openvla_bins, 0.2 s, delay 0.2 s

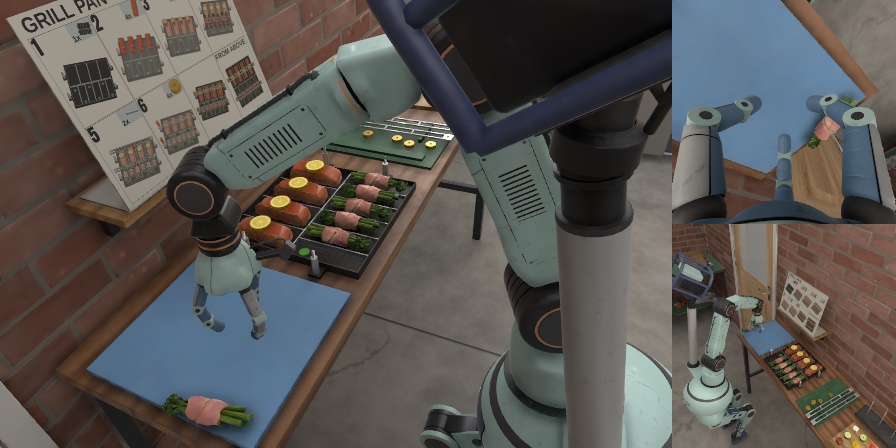R -147 148 786, 10 80 59, -31 59 -75, 58, tips 0 -37 147, 32 18 147, -31 19 147. Base. Camera 692, -10 -78 -62

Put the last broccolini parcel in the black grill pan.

114 150 107 125 123 126 104 128 128 128 128 128 128 128 128 128 128 128 128
